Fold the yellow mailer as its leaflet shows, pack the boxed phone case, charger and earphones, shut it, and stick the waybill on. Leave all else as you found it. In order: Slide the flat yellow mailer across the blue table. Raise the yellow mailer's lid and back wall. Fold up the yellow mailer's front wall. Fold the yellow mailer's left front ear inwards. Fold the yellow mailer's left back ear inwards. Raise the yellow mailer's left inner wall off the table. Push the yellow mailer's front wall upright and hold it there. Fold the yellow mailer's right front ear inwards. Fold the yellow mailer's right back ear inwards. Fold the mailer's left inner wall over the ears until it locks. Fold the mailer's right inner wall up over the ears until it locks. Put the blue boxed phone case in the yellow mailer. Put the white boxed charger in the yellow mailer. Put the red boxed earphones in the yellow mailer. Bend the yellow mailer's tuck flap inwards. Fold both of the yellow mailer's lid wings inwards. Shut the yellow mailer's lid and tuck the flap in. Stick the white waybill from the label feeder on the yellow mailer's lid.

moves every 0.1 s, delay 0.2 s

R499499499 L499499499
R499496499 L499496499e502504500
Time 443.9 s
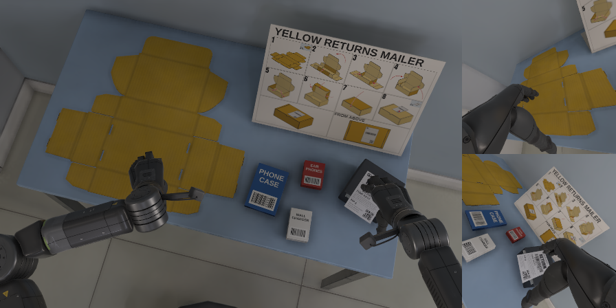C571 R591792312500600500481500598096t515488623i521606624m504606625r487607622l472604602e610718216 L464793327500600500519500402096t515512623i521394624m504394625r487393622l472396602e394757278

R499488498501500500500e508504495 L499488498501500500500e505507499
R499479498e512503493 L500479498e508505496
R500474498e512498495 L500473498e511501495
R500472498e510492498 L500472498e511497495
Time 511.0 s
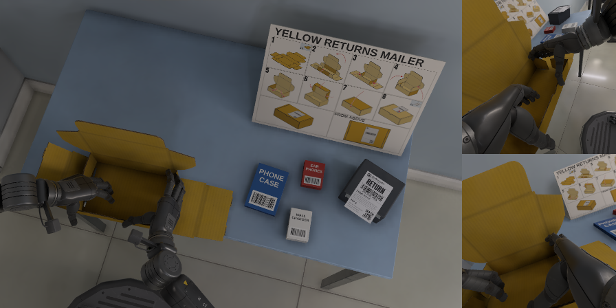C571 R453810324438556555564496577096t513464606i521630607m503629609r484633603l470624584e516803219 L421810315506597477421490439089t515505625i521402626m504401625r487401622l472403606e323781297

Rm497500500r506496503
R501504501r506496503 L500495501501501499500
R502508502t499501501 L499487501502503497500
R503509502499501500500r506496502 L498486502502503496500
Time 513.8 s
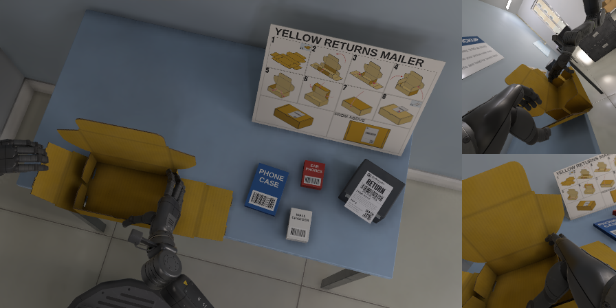C571 R453811324438556555564495577096t515463606i521630607m504630608r486632604l470624584e516803219 L388791336545587520411546500051t515486625i521420625m504420625r488419622l472417609e291759275

Rm488503497 L497537502501501487500e514544487
Rr505491505 L509540499500501489500e521549490
Rt493503502m488504497 L511537498500501491500e523544491
L507521499500500495500
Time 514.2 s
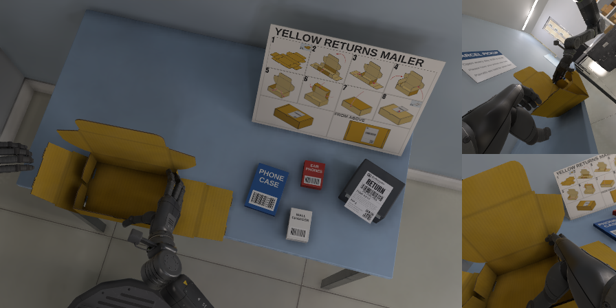C571 R453811324438556555564495577096t514463606i521630607m504630609r487631604l470624584e516803219 L378803339565573521425566505051t515486625i521420625m504419625r488419622l472417609e292770267

L503508499
Rt493503502r505492506
Rm488504496 L502500501
hold
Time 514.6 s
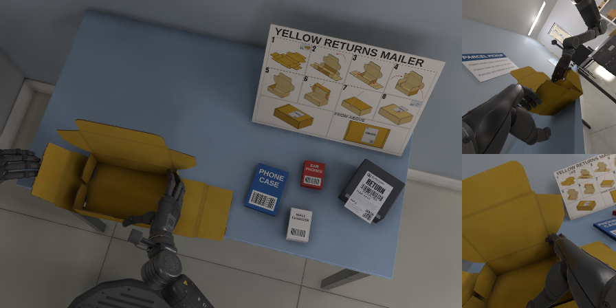C571 R453811324438556555564495577096t515464606i521630607m504630609r487631604l470624584e516803219 L380810338570568521430571506051t515486625i521420625m504419625r488419622l472417609e298781265

Rr506491506
Rt494503501r506491505 L502500502
Rm488505496 L502499503
Rr506490505
Rt494503502
hold
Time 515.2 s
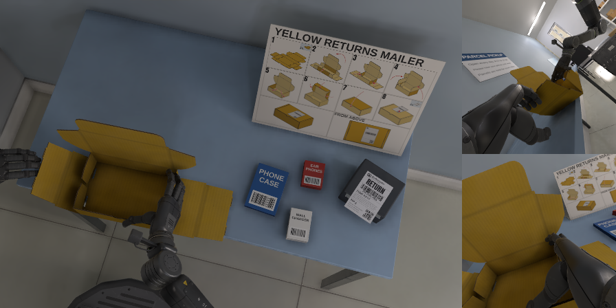C571 R454811324438556555564495577096t515463606i521630607m504630608r487631604l470624584e516803219 L380810338570568521430571505051t515486625i521420625m504419625r488419622l472417609e298781265

hold
L510497499500501499500
L524493497500502497500
L534491496501502496500
L537492496501502496500
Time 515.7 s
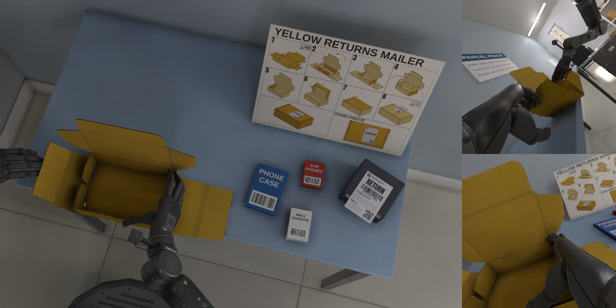C571 R453811324438556555564495577096t515464606i521630607m504630608r487631604l470624584e516803219 L382809338571567520431572506051t515486625i521420625m504419625r488419622l472417609e299782265

Rm488506496 L537495496501502496500e513512507
L537499495501502496500e514512507
Rm487506496 L533502495501503500500
L529504495501504505500
